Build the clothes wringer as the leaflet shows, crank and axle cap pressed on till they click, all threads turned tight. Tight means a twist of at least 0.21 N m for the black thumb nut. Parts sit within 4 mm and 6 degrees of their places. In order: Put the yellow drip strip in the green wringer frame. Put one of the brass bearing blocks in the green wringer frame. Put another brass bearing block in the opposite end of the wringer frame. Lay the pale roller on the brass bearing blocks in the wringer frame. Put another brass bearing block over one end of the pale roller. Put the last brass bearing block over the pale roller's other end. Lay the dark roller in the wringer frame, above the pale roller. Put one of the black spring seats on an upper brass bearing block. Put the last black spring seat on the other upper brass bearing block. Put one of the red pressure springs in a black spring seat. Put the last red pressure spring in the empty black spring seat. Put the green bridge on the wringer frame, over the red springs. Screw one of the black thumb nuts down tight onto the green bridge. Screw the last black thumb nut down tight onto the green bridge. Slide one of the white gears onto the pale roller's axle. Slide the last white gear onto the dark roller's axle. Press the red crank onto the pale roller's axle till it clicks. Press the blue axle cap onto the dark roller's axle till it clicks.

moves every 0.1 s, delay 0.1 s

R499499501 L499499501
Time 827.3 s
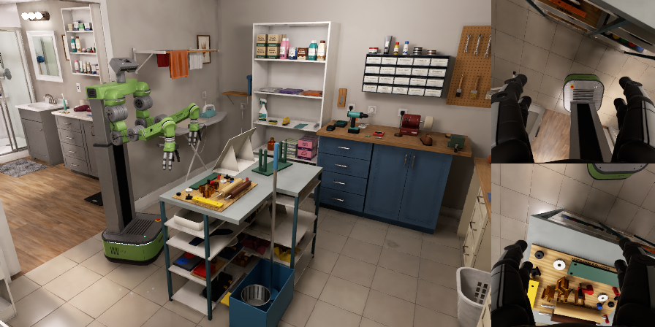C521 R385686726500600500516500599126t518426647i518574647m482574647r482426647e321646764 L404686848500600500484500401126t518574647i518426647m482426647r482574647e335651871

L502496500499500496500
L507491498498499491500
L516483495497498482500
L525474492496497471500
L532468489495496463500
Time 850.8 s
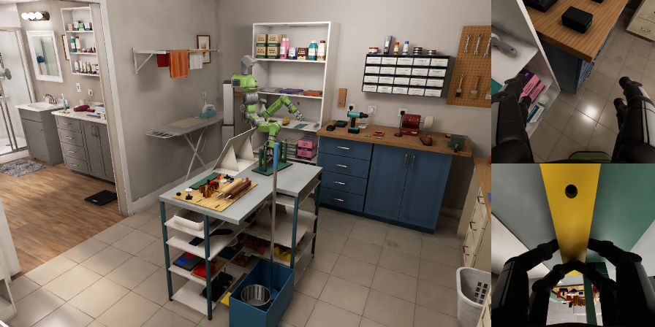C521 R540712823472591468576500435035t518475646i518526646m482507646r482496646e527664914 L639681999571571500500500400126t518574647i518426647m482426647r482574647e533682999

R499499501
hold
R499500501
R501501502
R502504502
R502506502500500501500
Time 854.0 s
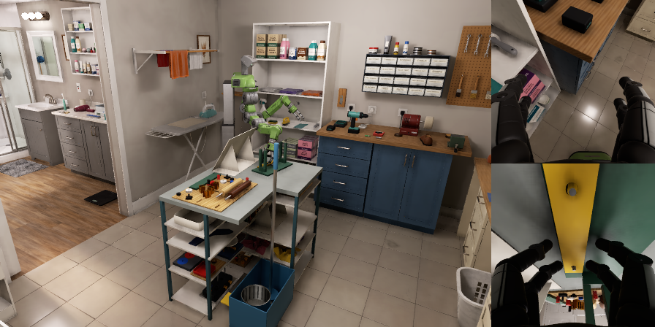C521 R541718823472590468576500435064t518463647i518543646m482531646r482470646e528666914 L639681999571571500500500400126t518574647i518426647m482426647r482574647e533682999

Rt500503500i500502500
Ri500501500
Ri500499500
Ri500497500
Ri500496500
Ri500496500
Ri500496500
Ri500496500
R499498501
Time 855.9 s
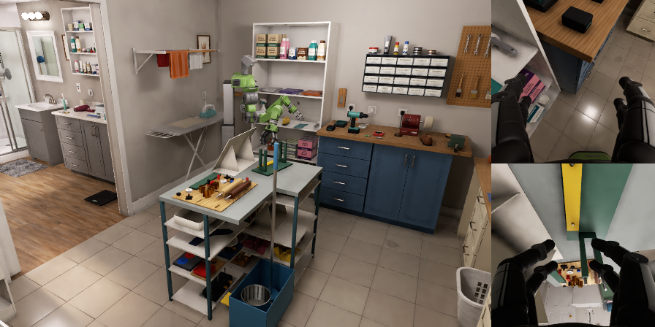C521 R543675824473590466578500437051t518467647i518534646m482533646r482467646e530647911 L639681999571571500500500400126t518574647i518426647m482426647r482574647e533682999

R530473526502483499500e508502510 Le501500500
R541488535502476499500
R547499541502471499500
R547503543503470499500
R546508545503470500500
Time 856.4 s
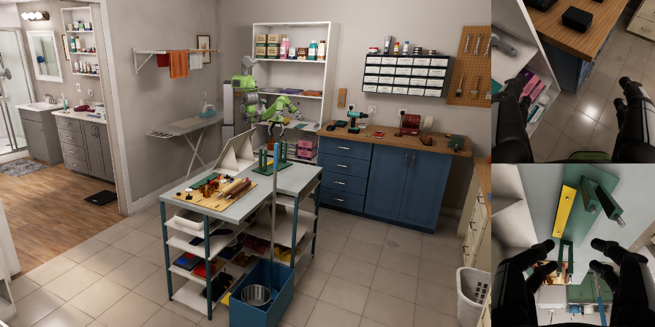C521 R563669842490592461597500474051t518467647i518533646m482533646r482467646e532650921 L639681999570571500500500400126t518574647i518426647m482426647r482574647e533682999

R544513547503470500500
R541516549503470500500
R539517550503471500500
R536517552504471500500
R534518555504471500500
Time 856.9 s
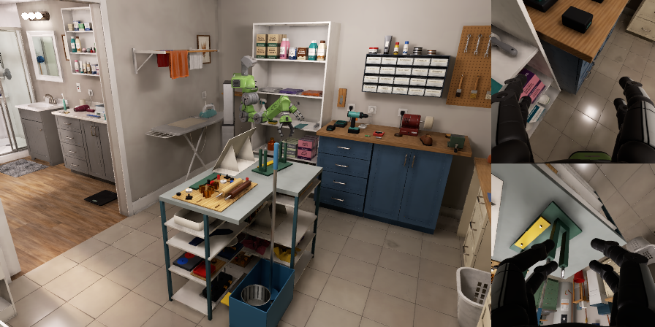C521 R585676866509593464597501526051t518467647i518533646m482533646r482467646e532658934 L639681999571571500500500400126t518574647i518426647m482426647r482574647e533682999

R530517557503471500500
R527517558503471501500
R524516559503472501500
R522517561503473501500
R519517562503473501500
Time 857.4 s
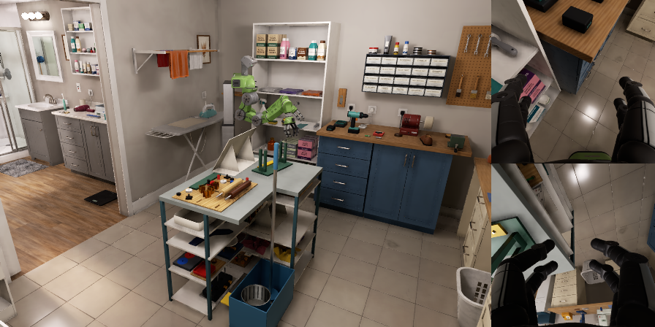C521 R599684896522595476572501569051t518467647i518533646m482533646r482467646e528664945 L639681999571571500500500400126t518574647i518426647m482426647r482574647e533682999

R517516563502473501500
R515515563502474502500
R514515563502475502500
R512515563502475502500
R511516564502475502500
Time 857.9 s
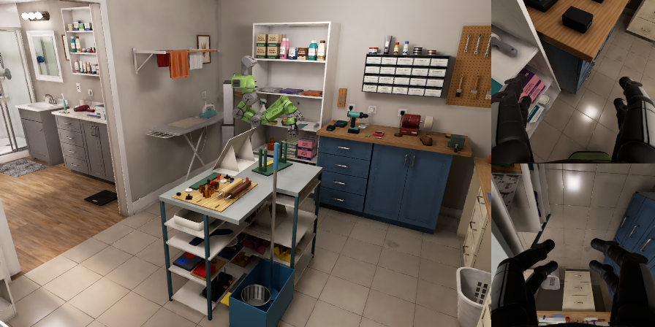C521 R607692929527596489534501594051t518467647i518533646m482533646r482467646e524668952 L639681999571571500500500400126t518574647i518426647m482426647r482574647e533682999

R510515562502476502500
R508514558502478502500
R505510544501483501500
R503506528501489500500
R501503514501495500500
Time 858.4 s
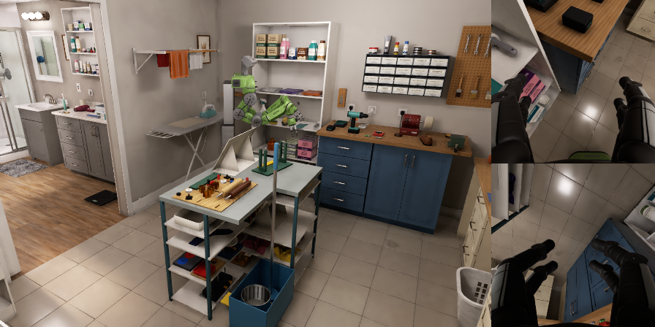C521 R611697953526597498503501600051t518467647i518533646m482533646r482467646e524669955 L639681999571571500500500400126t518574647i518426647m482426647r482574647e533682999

R500501505501498500500
hold
hold
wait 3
R498500499
hold
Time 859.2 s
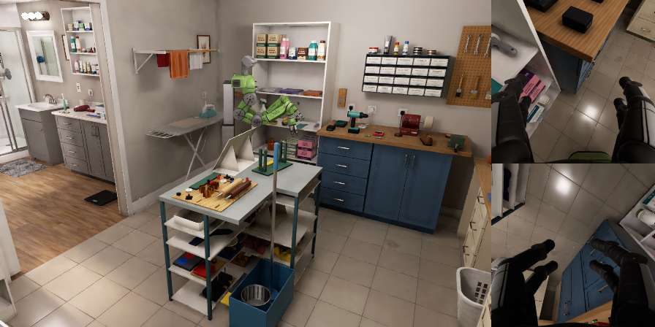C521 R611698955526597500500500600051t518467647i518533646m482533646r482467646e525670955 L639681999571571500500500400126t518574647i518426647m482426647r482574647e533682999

hold
hold
B498499503
B492497510
B483494522
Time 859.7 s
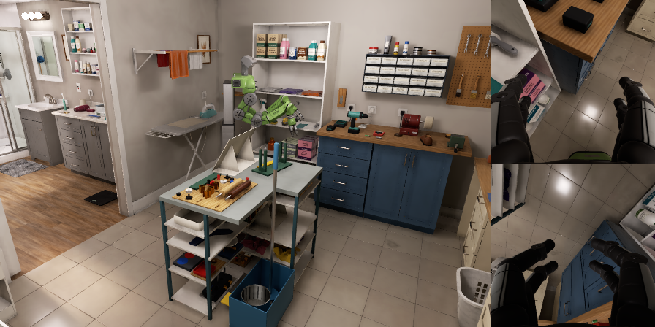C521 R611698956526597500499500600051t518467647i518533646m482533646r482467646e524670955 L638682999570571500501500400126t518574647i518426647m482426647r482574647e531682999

B474491535
B466488546
B459485556
B453482564
R500500499 B448479571
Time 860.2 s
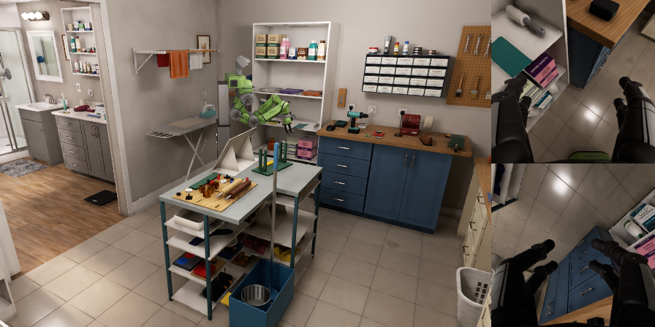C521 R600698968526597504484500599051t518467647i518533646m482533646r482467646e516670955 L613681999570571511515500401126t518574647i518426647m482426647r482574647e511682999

B444478577
B442477581
B441476582
B441475582
B442476580
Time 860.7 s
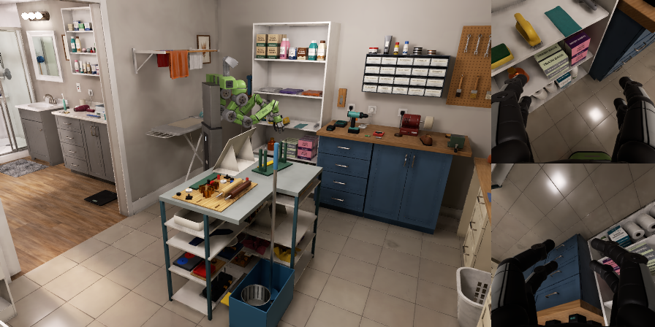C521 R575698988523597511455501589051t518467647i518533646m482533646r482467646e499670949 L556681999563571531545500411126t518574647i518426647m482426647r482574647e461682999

B445478576
B449480570
B454482563
B461485554
B468489544
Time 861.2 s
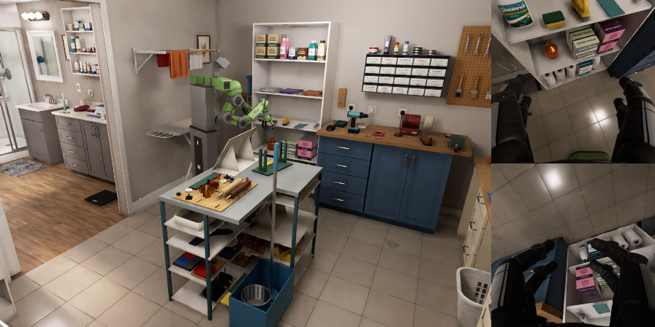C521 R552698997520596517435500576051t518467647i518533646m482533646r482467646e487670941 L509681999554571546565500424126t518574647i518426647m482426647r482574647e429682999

B476492533
B485495521
B493498509
B497499501
B495499499
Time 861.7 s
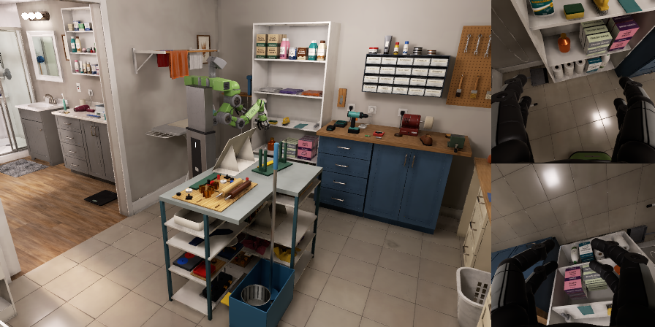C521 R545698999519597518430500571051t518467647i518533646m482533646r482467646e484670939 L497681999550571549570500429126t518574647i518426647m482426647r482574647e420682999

B490499499
B484498500
B479497500
B474496500
B470496499
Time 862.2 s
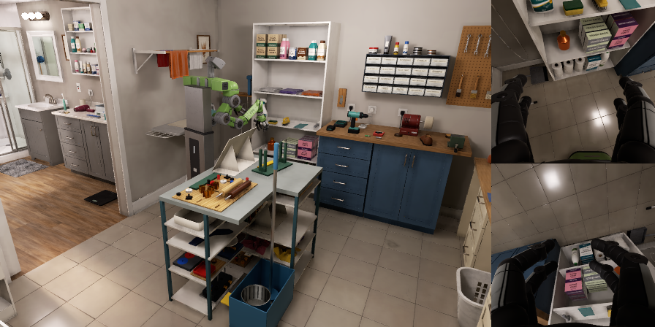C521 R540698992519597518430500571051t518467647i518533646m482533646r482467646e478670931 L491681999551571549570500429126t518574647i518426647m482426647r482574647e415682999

B467496499
B463496500
B459495500
B454494500
B451493499
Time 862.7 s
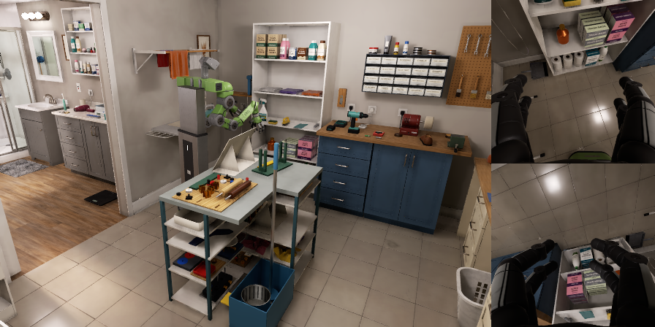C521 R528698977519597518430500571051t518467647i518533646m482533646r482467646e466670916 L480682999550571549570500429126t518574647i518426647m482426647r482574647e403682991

B447493499
B444493499
B440492500
B438491500
B435491500
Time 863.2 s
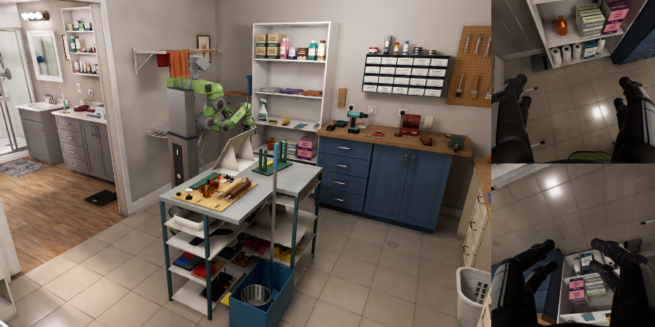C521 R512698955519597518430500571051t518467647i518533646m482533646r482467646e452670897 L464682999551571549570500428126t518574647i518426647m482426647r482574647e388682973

B433492499
B430491499
B428491499
B426490499
B425490499
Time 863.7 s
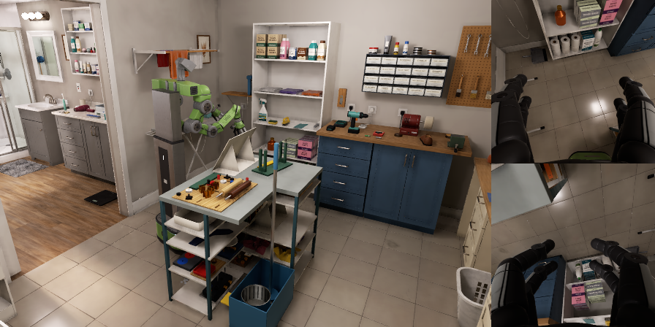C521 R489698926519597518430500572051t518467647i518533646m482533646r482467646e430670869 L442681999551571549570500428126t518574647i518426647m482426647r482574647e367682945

B424490499
B423490500
B422490499
B421489499
B421490499
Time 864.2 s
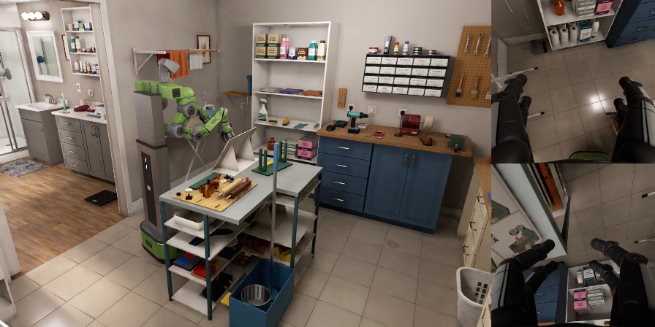C521 R462698891519597518430500572051t518467647i518533646m482533646r482467646e400670831 L415681981551571549569500428126t518574647i518426647m482426647r482574647e337682907

B421490500
B422490499
B422489499
B423490499
B424490499
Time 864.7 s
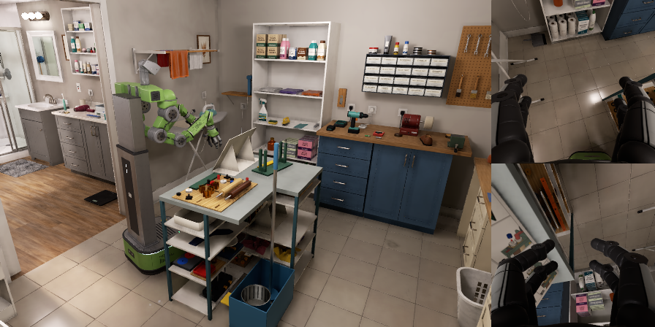C521 R437698859519597518431500572051t518467647i518533646m482533646r482467646e375670799 L390681948551571549569500428126t518574647i518426647m482426647r482574647e312682875

B426491499
B428490499
B430491500
B432491500
B435492499
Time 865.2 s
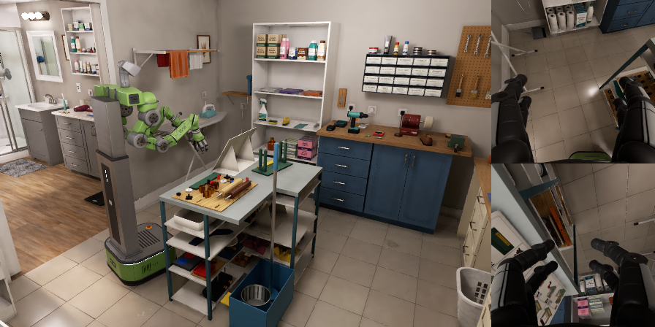C521 R413698829519597518431500572051t518467647i518533646m482533646r482467646e351670770 L366681919551571549569500428126t518574647i518426647m482426647r482574647e289682846

B437492499
B440492499
B443492500
B447493499
B450493500
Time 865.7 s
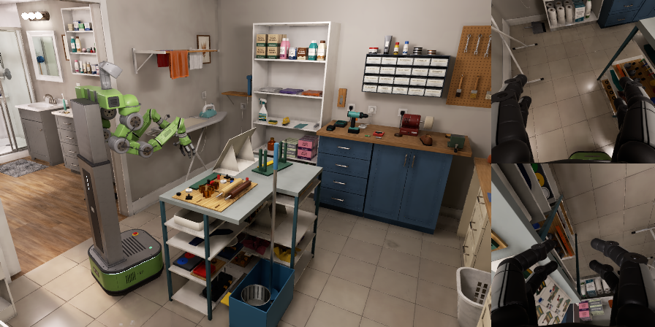C521 R396698807519597518431500572051t518467647i518533646m482533646r482467646e335670750 L349681897551571549569500428126t518574647i518426647m482426647r482574647e273682826

B454494499
B457494500
B461495499
B466496500
B471496500
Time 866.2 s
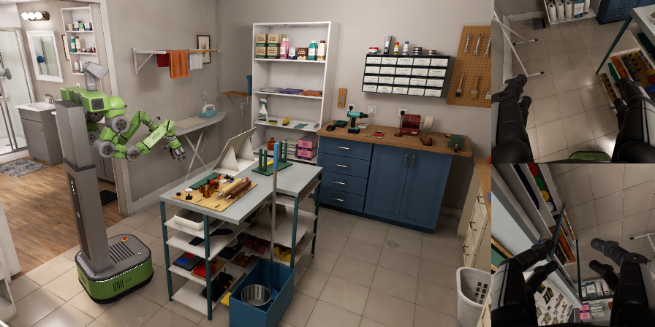C521 R382698789519597518431500572051t518467647i518533646m482533646r482467646e321670731 L335681879551571548569500427126t518574647i518426647m482426647r482574647e258682808

B475497500
B479497500
B483498500
B488498500
B492499500
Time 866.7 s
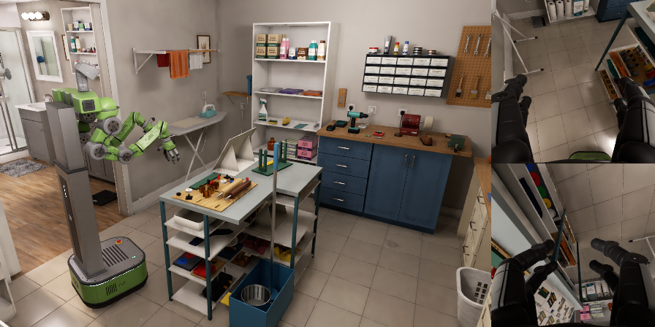C521 R374698779519597518431500572051t518467647i518533646m482533646r482467646e312670720 L328681869551571548569500427126t518574647i518426647m482426647r482574647e250682797

B497499499
B499495494
B498487484
B495477473
B492467463
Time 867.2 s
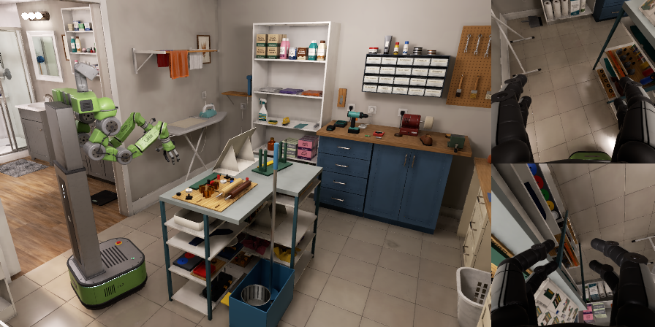C521 R378698771520597516434501575051t518467647i518533646m482533646r482467646e313670713 L335682863553571546566499425126t518574647i518426647m482426647r482574647e254682792

B490459453
B488452444
B487446437
B485441432
B484438427
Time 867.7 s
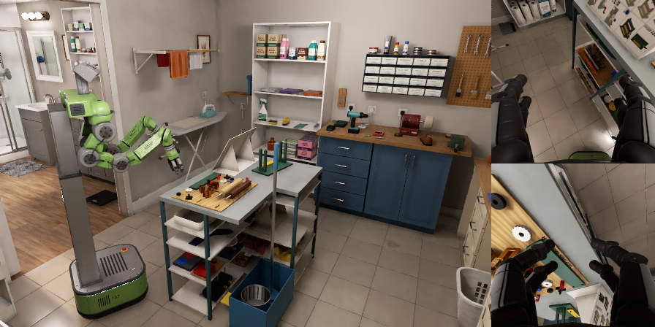C521 R394698727522597513448500586051t518467647i518533646m482533646r482467646e319670687 L368681825561571536551500414126t518574647i518426647m482426647r482574647e273682774

B483435424
B483434422
B482434423
B483435424
B484438428
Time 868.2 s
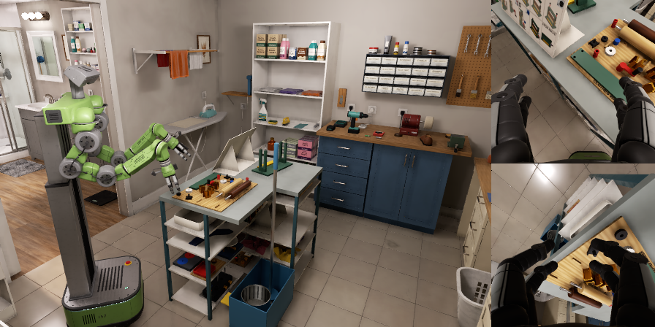C521 R402698650525597506476500597051t518467647i518533646m482533646r482467646e317670630 L406681751569571517523500403126t518574647i518426647m482426647r482574647e302682727

B485443433
B487449440
B489455447
B491462456
B493470465
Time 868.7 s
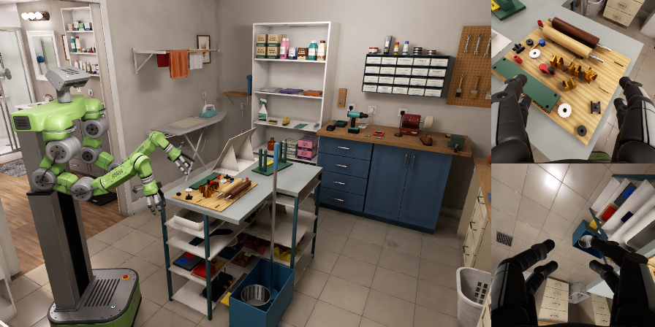C521 R393698596526597501497500600051t518467647i518533646m482533646r482467646e307670595 L418681694571571502503500400126t518574647i518426647m482426647r482574647e312682693

B496479476
B498489487
hold
hold
hold
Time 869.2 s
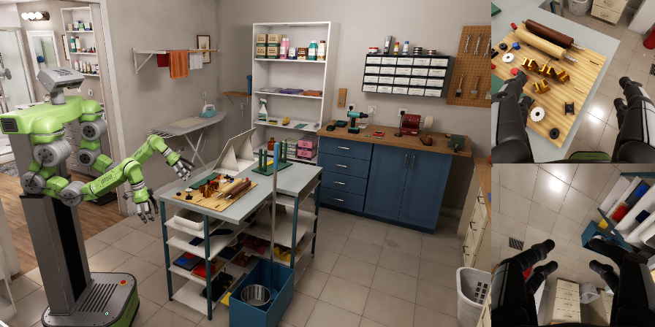C521 R390698586526597499502500600051t518467647i518533646m482533646r482467646e304670587 L420681683571571499498500400126t518574647i518426647m482426647r482574647e313682685

hold
hold
hold
hold
hold
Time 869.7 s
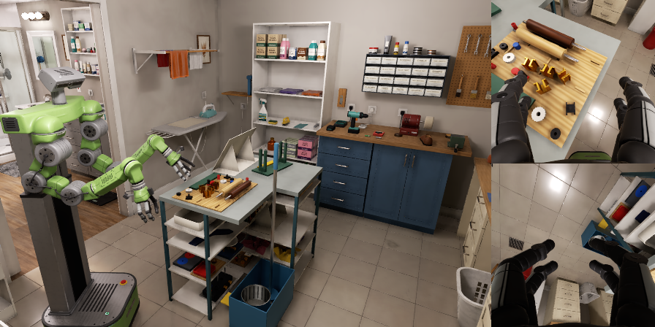C521 R390698585526597499502500600051t518467647i518533646m482533646r482467646e304670587 L419681682571571499498500400126t518574647i518426647m482426647r482574647e313682685

hold
L505506502500495498500t500497500i500503500m500503500r500497500
L512515503500488497500t500492500i500509500m500509500r500491500
L523529504501478494500t500488500i500512500m500512500r500488500
L533540507502470492500t500489500i500511500m500511500r500489500
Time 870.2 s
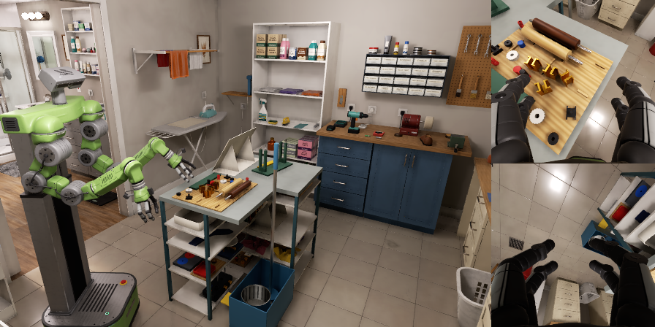C521 R390698586526597499502500600051t518467647i518533646m482533646r482467646e304670587 L425688684573568511515500401115t518566647i518435647m482435647r482565647e314685684

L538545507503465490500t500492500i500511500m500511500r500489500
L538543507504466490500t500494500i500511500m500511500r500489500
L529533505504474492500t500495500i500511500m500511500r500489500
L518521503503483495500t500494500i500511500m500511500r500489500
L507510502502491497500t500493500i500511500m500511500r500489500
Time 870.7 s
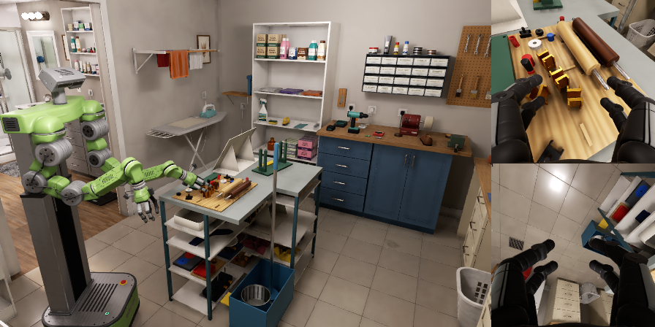C521 R390698586526597499502500600051t518467647i518533646m482533646r482467646e303670587 L441706688566557550560500420087t518554647i518451647m482451647r482549647e327686677

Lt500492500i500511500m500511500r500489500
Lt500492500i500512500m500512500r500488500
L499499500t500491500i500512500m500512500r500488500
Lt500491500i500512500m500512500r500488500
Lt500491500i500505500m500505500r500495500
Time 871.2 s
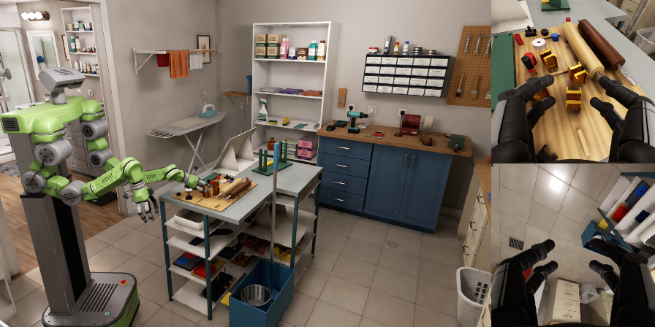C521 R390698586526597499502500600051t518467647i518533646m482533646r482467646e303670587 L442707689565556552562500422057t518541647i518468647m482468647r482532647e328686676

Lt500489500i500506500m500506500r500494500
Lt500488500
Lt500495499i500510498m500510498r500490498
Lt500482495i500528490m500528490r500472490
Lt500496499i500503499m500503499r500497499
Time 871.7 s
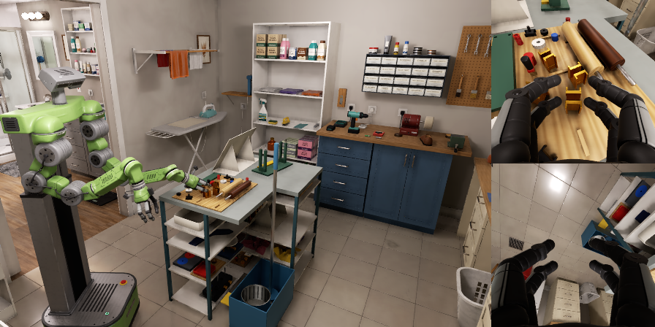C521 R390698586526597499502500600051t518467647i518533646m482533646r482467646e303670587 L442707689565556552562500422035t518528646i518477646m482477646r482523646e328686676

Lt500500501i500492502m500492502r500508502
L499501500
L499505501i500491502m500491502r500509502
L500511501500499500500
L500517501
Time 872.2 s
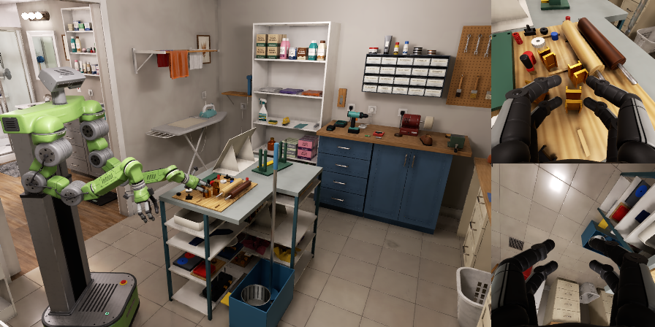C521 R390698586526597499502500600051t518467647i518533646m482533646r482467646e303670587 L442709689565556552562500422034t518525647i518475646m482475646r482525646e328686676

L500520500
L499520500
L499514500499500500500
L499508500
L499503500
